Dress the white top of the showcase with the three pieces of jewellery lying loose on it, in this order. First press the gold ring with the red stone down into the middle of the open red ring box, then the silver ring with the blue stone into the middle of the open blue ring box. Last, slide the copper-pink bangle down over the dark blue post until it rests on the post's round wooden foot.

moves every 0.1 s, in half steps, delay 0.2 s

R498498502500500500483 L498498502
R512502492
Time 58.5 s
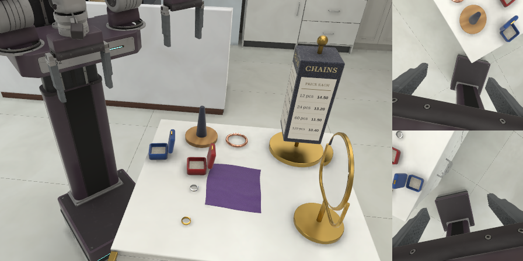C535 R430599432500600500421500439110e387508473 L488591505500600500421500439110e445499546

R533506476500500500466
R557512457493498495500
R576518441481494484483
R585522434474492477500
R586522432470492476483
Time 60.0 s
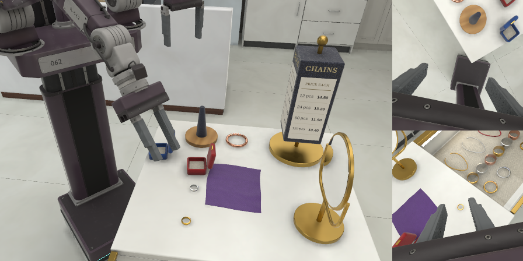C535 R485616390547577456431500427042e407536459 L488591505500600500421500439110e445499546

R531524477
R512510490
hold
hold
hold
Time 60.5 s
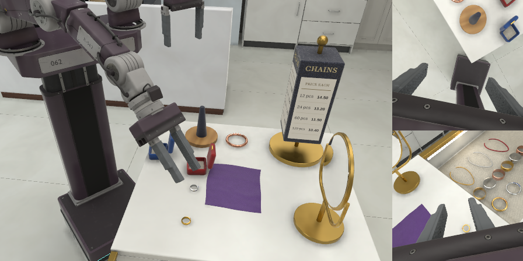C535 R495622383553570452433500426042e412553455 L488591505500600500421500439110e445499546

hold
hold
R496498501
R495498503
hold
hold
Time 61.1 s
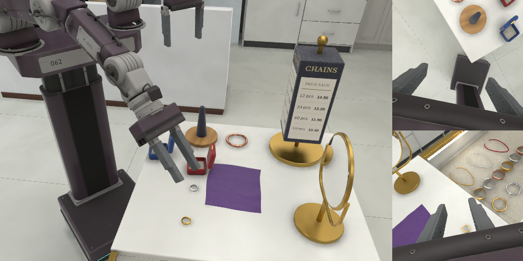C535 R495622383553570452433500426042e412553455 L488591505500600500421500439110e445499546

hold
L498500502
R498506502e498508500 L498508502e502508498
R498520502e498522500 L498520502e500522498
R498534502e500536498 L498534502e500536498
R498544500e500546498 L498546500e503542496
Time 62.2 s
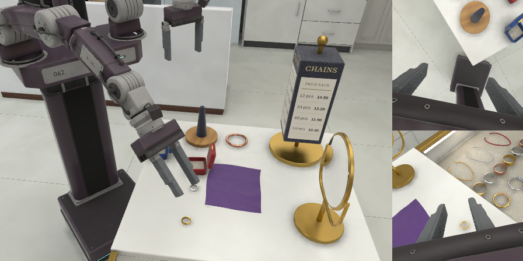C535 R494634383553570452433500426042e412565455 L488604505500600500421500439110e446510545

R498538502e500542500 L498538502e500542500
R498540502e500542500 L498540502e500542498
R498538502e500542500 L498538500e500542498
R498538502e500542500 L498538502e500542498
R498538502e500542500 L498538502e500542500
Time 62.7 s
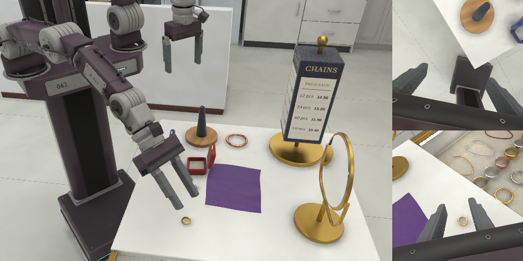C535 R494645383553570452433500426042e412575455 L488615505500600500421500439110e446521545

R498532502e498538500 L498532502e500542502
R498518502e498528500 L498520500e498534502
hold
hold
hold
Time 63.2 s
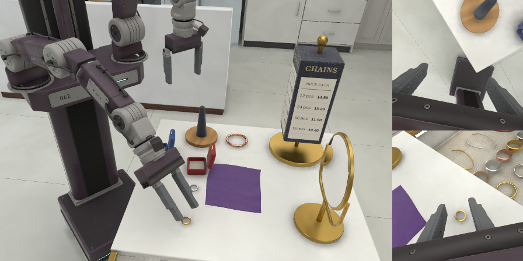C535 R494654383553570452433500426042e412585455 L488624505500600500421500439110e445531546

hold
hold
R498518500500500498500
R500534500
R498534500 L498498502
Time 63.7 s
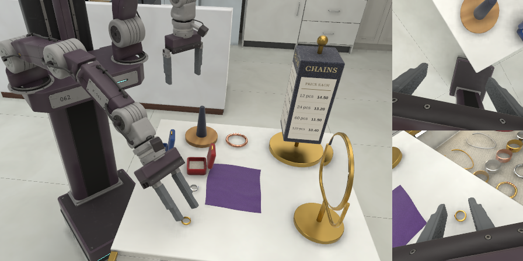C535 R494654383553570452433500426042e412585455 L488624505500600500421500439110e445531546

R498520500
R498508502
R498500502
hold
R498498502500500500479
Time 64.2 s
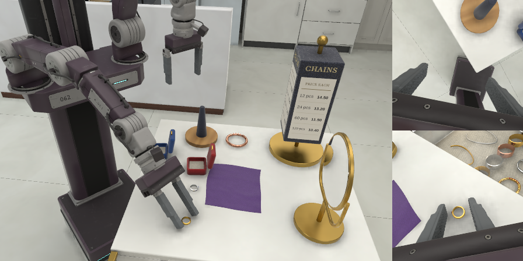C535 R495661383553569452433500426042e413590455 L488624505500600500421500439110e445531546

hold
hold
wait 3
R500480510
R502462525500498500500
R506450548502490502500
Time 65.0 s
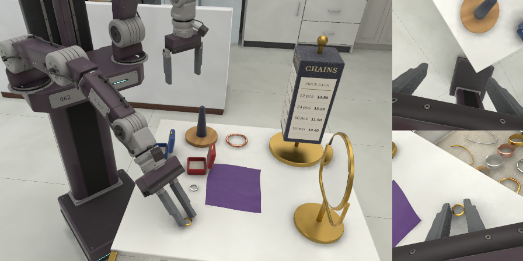C535 R495661383553569452433500426025e413590455 L488624505500600500421500439110e445531546

R509450571505484507500
R511454583508480510500
R512462590508478510500
R513472594508478510500
R515480596506478509500
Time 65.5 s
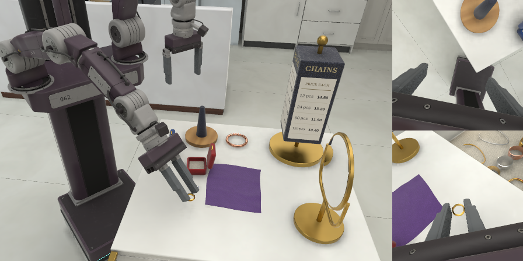C535 R497649397555572459440500420025e412575460 L488624505500600500421500439110e445531546

R513486596506478511500
R513492596506478511500
R511500585506478511500
R507508570506480509500
R506514548505488507500
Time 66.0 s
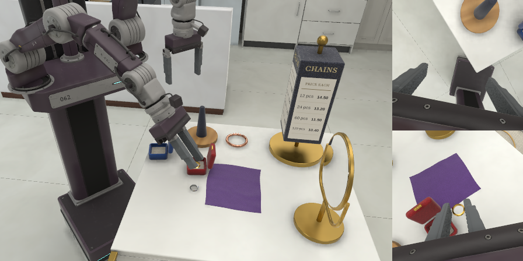C535 R500645421555579473457499410025e412565469 L488624505500600500421500439110e445532546

R503514527
R500508510
R497502504
hold
hold
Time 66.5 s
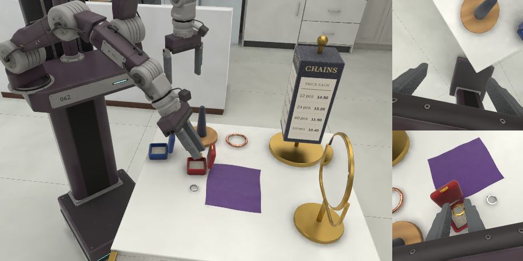C535 R502648432552583480465500406025e414565472 L488624505500600500421500439110e445532546

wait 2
R498518500
R500534500
R500534500
R498524500500498498510
R496510499500498498505
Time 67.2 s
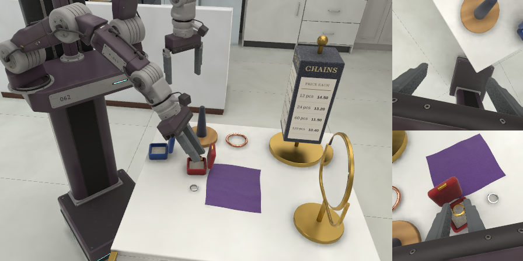C535 R502651432552583481465500406025e415567472 L488624505500600500421500439110e445532546

R496502501500500500500
hold
R498498502
hold
R498498500500500500483
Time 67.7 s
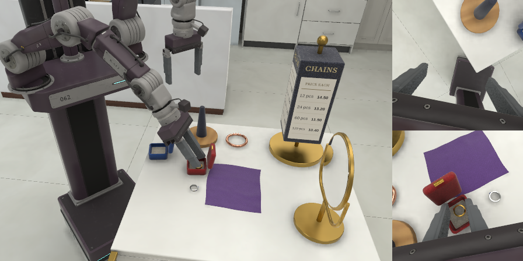C535 R502655432553583481466500406030e416569471 L488624505500600500421500439110e445531546

hold
hold
hold
R496502501
R493508503
R493514503
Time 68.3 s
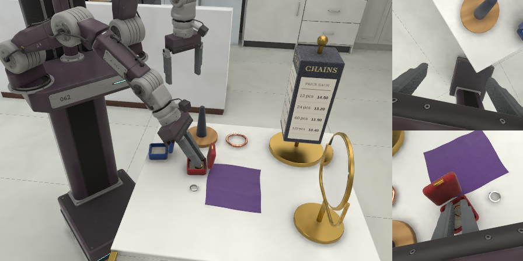C535 R502655432553583481466500406013e416569471 L488624505500600500421500439110e445532546

R496512501
R498508502
hold
hold
R495504503
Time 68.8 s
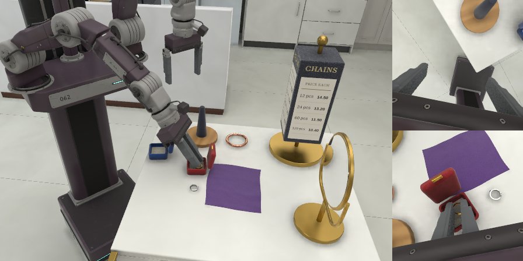C535 R502657432553582481466500406013e416570471 L488624505500600500421500439110e445531546

R493502503
R491502504
R488502508
R486502508
R489502506
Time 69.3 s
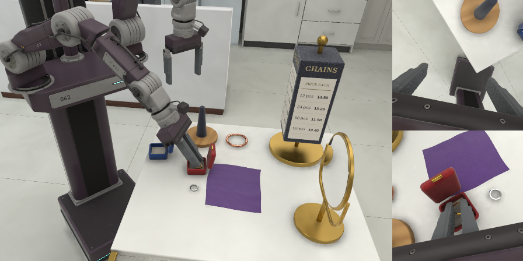C535 R501657432553582481466500406013e416569471 L488624505500600500421500439110e446532546

hold
hold
R500506500500500500500
R502506498
hold
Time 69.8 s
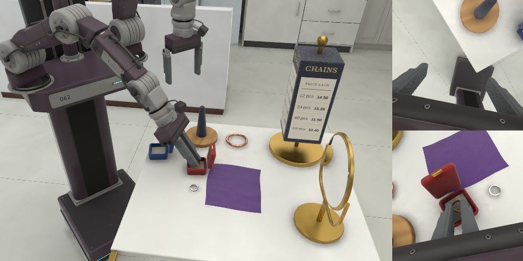C535 R500657433553583481466500406013e415567471 L488624505500600500421500439110e445532546

hold
R498506502
hold
hold
R498486502
R497466495
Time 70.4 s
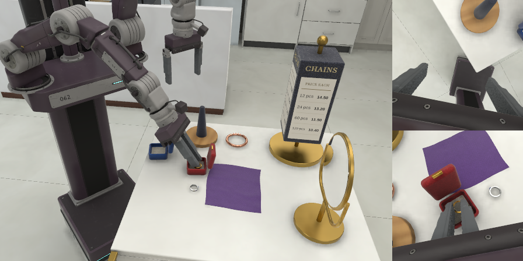C535 R500657433553582480466500406013e415568471 L488624505500600500421500439110e445532546

R499460473500496500500
R495472450500492500529
R495482430500490500500
R494492424500490500500
R496508434500490500500
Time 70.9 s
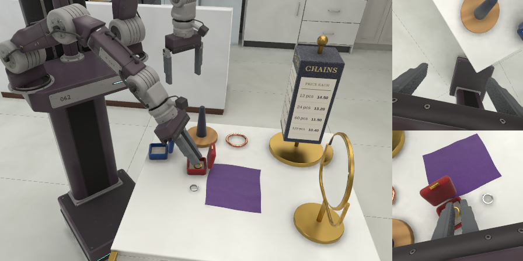C535 R500651428553583482468500405025e414568469 L488624505500600500421500439110e445532546

R496522453500490498500
R496524475498492498500
R498520489498494500500
R498510498500496500500
hold
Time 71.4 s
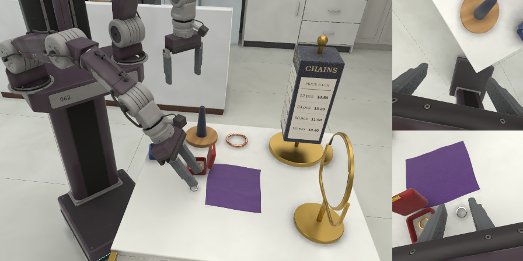C535 R500654413555583488477500403042e413580459 L488624505500600500421500439110e445531546

hold
hold
hold
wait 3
R500510500
R502524500
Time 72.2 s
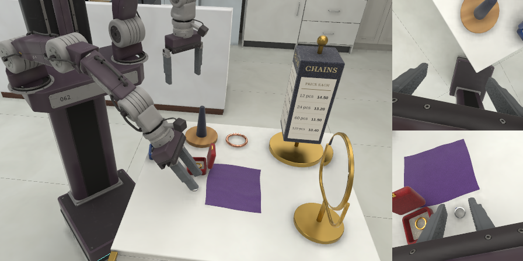C535 R500655413555583489479500402042e413582458 L488624505500600500421500439110e445531546

R502526500
R500518500
hold
R498502502
hold
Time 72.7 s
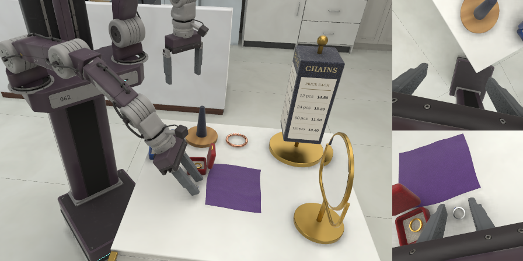C535 R501660412555583489479500402042e414586458 L488624505500600500421500439110e445531546

R498498502498500500479
hold
R498498502500500500500
hold
hold
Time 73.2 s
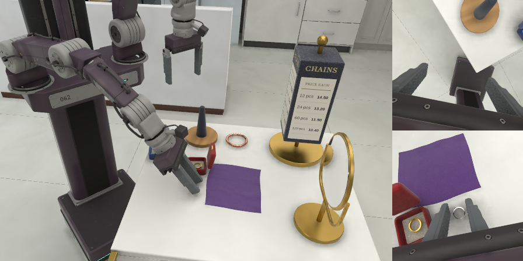C535 R501660412555583488479500402025e414586458 L488624505500600500421500439110e445531546

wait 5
R496500499
hold
hold
hold
R484482499 L520502504500500500496
R469462501 L544508502498500500493
R451442513501494504500 L567518488497496495500
R437436531502488511500 L580528472493494493496
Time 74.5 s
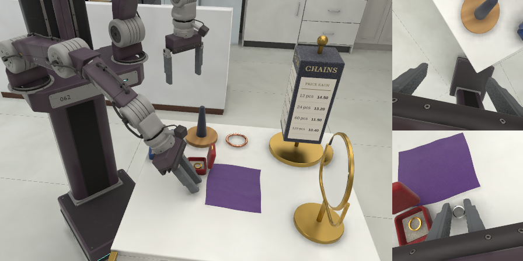C535 R499660412555583488479500402025e414584458 L490624505500600500421500439106e446532545

R430440548502486513500 L583536458490492490500
R430450562502486513500 L581538448490492490497
R433462575504484513500 L576540441490492490500
R440474585504484513500 L572542438490492490500
R447490592502484513500 L567544435488492488500
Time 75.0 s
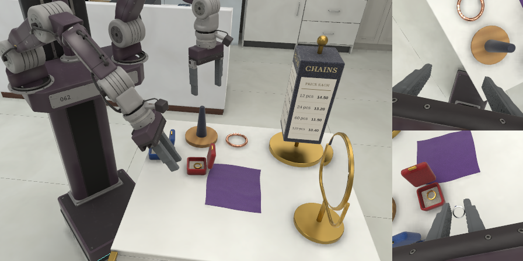C535 R484645421550586493487499401025e404561463 L510632497504600494424500435096e460538537

R454504593501486514500 L564546430488492488500
R468516584501486514500 L558550427488492488500
R483524568502486513500 L552552428490492488500
R496526546 L538548436490492488500
R501520527502496502500 L524542445490492490500
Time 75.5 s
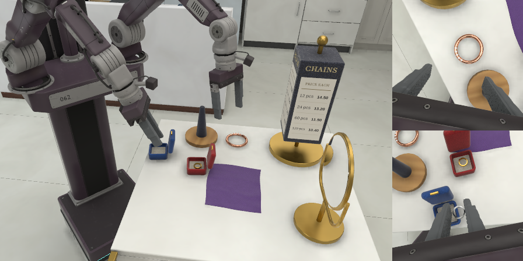C535 R472644443541591499500499400025e399548474 L528645480513598487429500429096e473552525

R500510512 L509530461493496493500
L500520476
R498498502 L496508487
L497502495
hold
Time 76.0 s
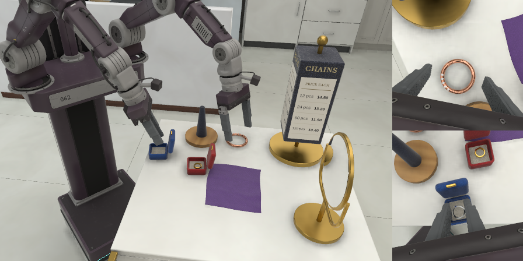C535 R472648450538593502505500400025e401549475 L535655468520596482433500426096e478562518

hold
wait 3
L496494501
hold
hold
hold
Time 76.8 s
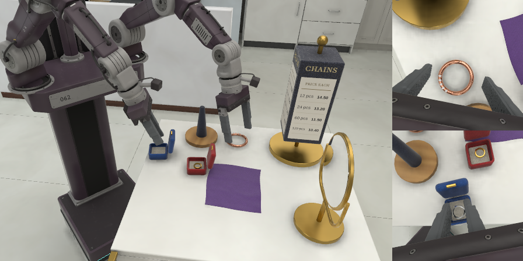C535 R472648450538593502505500400025e401549475 L534655467520596482433500426096e477562518

R498516502
R500534502
R500536502
R500522500500500500510
R498510500500500500505
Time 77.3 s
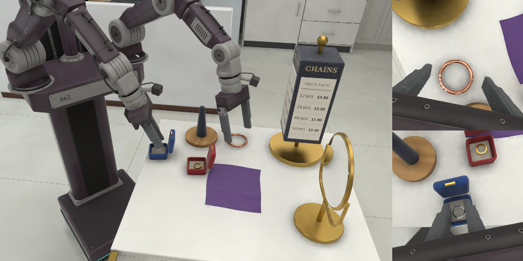C535 R472653450538593502505500400025e402550475 L534655467520596482433500426096e477562518

hold
R496498501
hold
R498498502500500500483
hold
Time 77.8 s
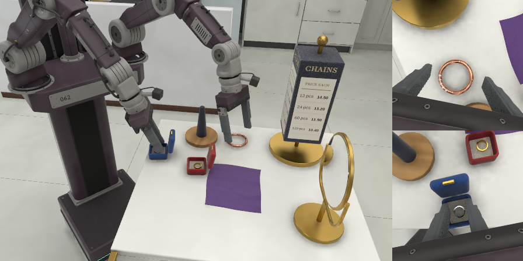C535 R472655450538593502505500400030e404552474 L534655467520596482433500426096e477562518

hold
hold
R496502499
R494510499
R492514501
R494512501
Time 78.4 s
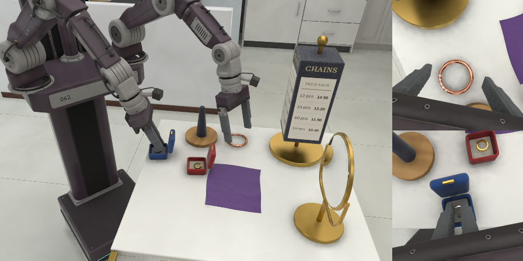C535 R472656450538593502505500400013e404552474 L534655467520596482433500426096e477562518

R496508501
hold
hold
R498486502 L498518500
R495462503500500500527 L498532500
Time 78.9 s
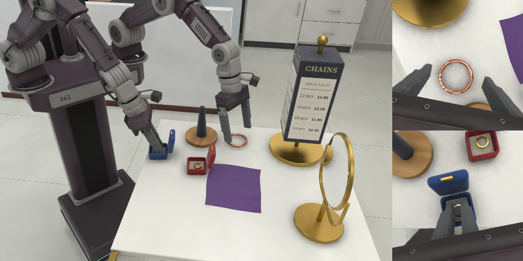C535 R471657450538592502505500400013e404553473 L534655467520596482433500426096e477562518

R487438514 L498530502
R477426528 L497518504
R471422535
R471424535 L498500502498500500469
R477438528 L498498500
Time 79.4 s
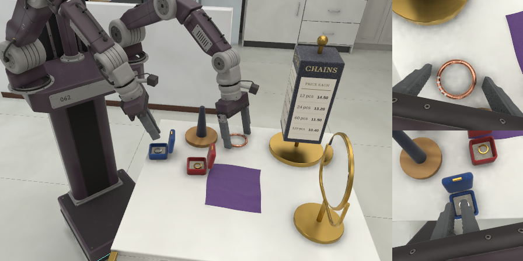C535 R469644453538592502505500400031e398546477 L534662467520596482433500426096e479564517

R482456519
R490476508 L498498500
hold
hold
hold
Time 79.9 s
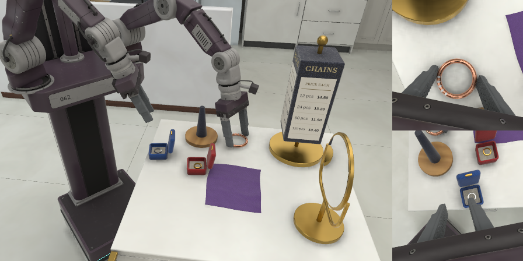C535 R464633458538592502505500400040e389538484 L534662467520596481433500426074e479565517

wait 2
L496478501
L494454501
L487428502500504498500
L481412503500506500500
L471406505502508500500
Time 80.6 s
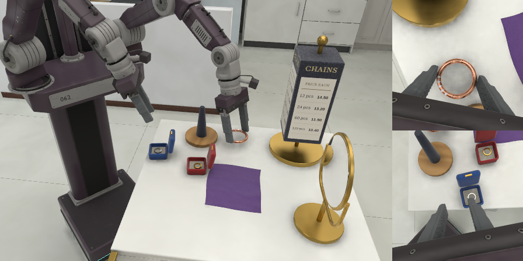C535 R464633458538593502505500400040e389538484 L534657467520596481433500426074e478562518

R498498502 L462410505502510500500
L452416506500510500500
L442424508500510502500
L429436509502510502500
L421450512502510500500
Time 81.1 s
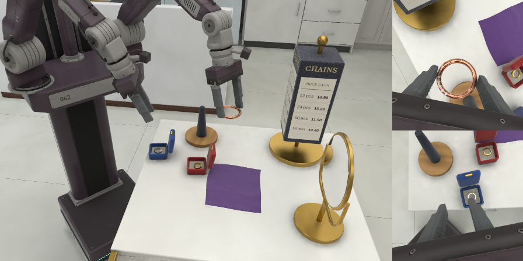C535 R464633458538593502505500400040e389538484 L525632468520596479427500432074e469549524

L423472510500510500500
L431492510500508502500
L452506507502506502500
L471510505
L486508501
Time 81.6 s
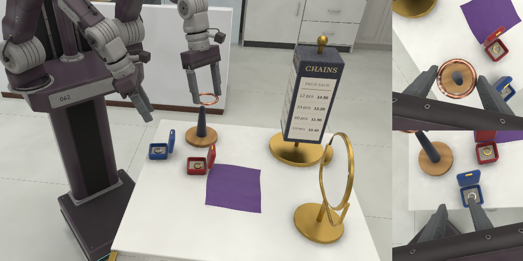C535 R464633459538592502505500400040e389538484 L507624471518596478421500438074e456539531

hold
hold
hold
L498522502
L498550502
L498576502
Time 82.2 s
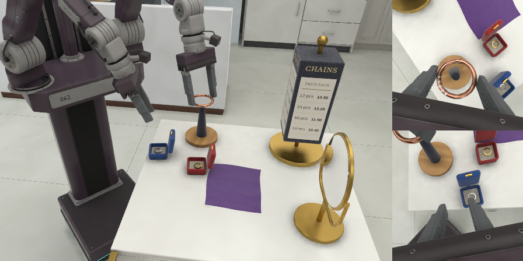C535 R464633458538592502505500400040e389538484 L504626471517596478421500439074e454538532

L498588502
L498592502
L498584502
L498566502
L498546502
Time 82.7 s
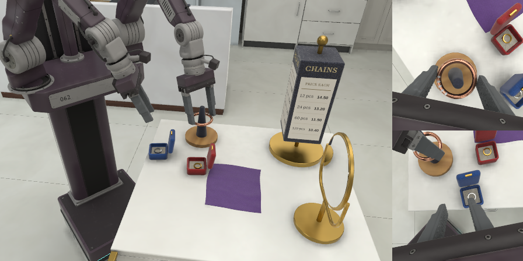C535 R464633458538593502505500400040e389538484 L504646471517596479421500439074e460543525

L498528502
L498516502
L498506502
hold
hold
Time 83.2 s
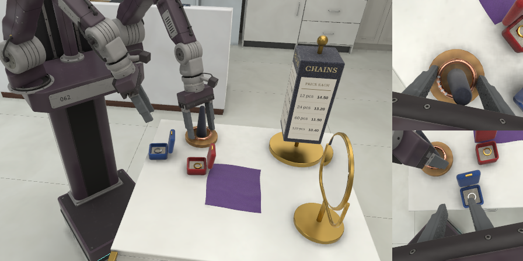C535 R464633458538592502505500400040e389538484 L504658471517596478421500439074e463548521

L498500502500500500500
L498500502500500500518
hold
hold
hold
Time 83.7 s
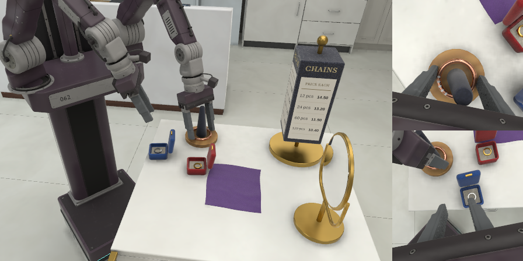C535 R464633458538592502505500400040e389538484 L504658471517596478421500439088e463548521

L500494500
L500474500
L498448502
L493420507
L487402514
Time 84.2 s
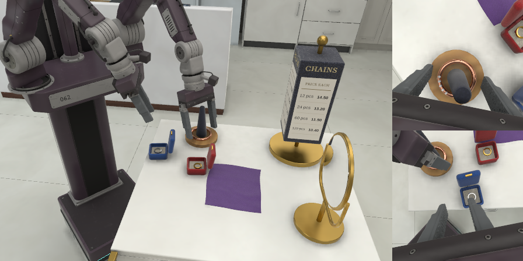C535 R464633458538593502505500400040e389538484 L504655471517596478421500439092e463547521

L479396525
L471398535
L463404546
L460412552
L462430550
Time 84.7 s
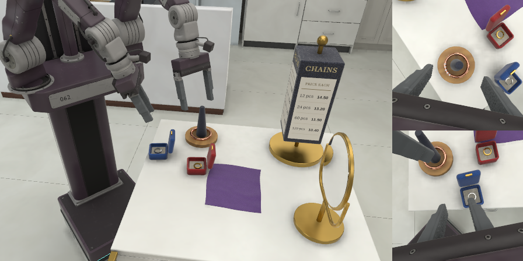C535 R464633458538593502505500400040e389538484 L500630477517596478421500439092e453536534

L468450541
L479474525
hold
hold
hold
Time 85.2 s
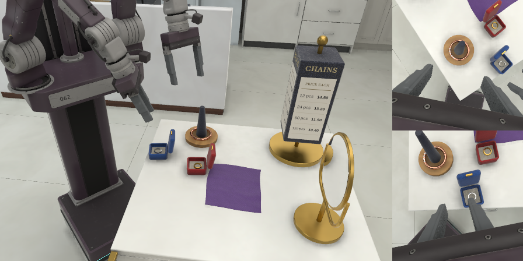C535 R464633459538592502505500400040e389538484 L492616487517596478421500439092e441531548

hold
hold
hold
hold
hold
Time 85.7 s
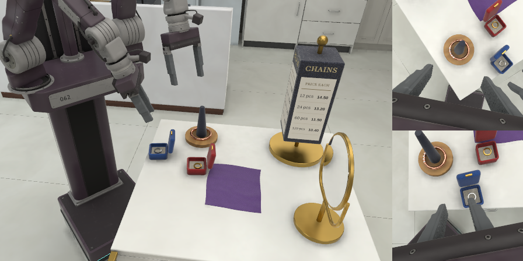C535 R464633458538592502505500400040e389538484 L492616486517596478421500439092e442531547

hold
hold
hold
hold
hold
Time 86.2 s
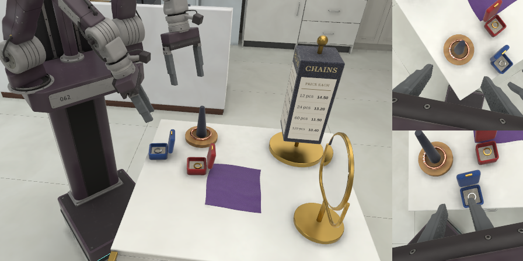C535 R464633458538592502505500400040e389538484 L492616486517596478421500439092e442531547

done
